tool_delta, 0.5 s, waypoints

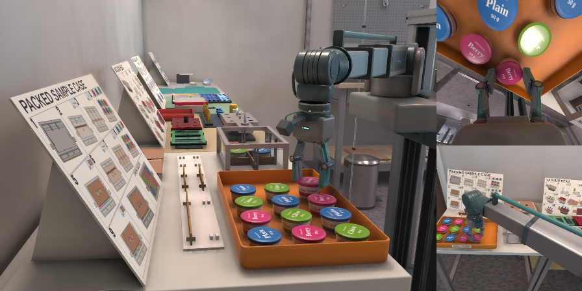R 194 271 824, 0 100 0, -71 0 71, 53. Camera 328, 0 24 97, 100 0 0

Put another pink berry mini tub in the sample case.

R459586425512499495496
